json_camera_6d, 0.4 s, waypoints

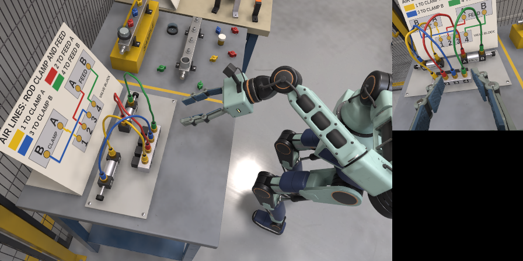R -20 -57 891, -86 23 46, 5 -86 51, 60. Camera 936, 10 -50 -86
{"arm": {"position": [-0.020, -0.057, 0.891], "rotation": [-0.514, -0.459, -0.724, 0.047, -0.858, 0.511], "gripper": 0.060}}

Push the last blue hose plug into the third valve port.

{"arm": {"position": [-0.034, -0.100, 0.914], "rotation": [-0.510, -0.503, -0.698, 0.130, -0.847, 0.515], "gripper": 0.060}}
